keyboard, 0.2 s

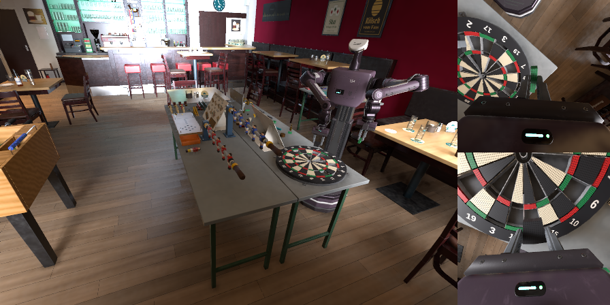R 694 730 1462, 0 100 0, -82 0 57, 47. L 884 600 1275, 0 100 0, 82 0 -58, 13. Base. Camera 852, 1 50 87, 100 -2 0

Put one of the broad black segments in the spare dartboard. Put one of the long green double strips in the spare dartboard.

R> f23 s5 q1 x10 L> a28 f29 s12 q1 x12
